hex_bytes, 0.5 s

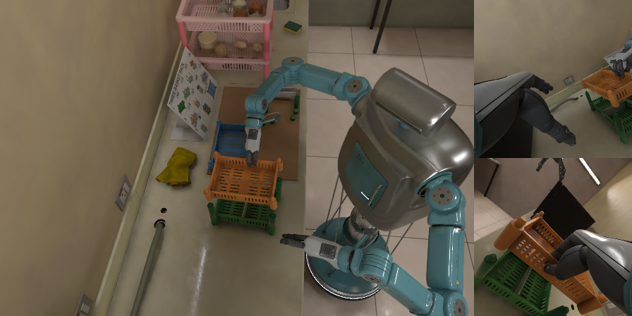R -9 1167 804, -6 96 -27, -21 -28 -94, 0, tips 15 38 124, 20 51 125, 4 52 126. L 126 1024 415, -34 84 41, 89 43 -14, 96, tips 16 13 123, 21 -104 125, 4 -107 125. Base. Camera 1418, -5 81 58, 100 6 0

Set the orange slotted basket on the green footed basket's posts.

80B80D84580380C7E4FFF800800800800800800800800800800800800800800800000800800800800800800800800800800800800
